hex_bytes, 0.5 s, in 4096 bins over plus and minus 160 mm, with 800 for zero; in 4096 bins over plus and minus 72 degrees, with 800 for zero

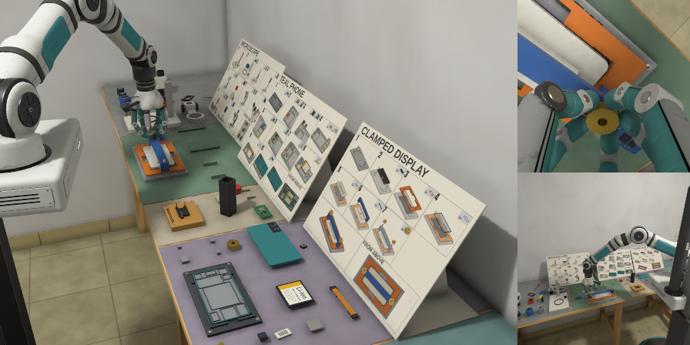R -359 684 1624, 0 100 0, -9 0 100, 26, tips 0 -21 146, 17 -9 146, 15 14 146, -7 20 147, -23 -5 147. Base. Camera 747, 0 46 89, 100 1 0

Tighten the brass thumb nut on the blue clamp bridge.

800800800800800800BF880078980489A80080F82A89580A79E8288057D27E47F5800800800
